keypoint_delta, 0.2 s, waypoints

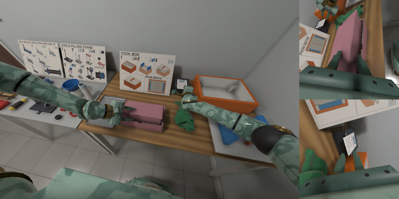R 245 482 510, 19 41 89, 10 -91 40, 24. L -98 467 304, 71 63 32, -18 60 -78, 48. Base. Head 11 49. Camera 588, 0 75 66, 100 0 0

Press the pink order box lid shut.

R500502502500501499500501499 L500501500499497504498503497 B500500500
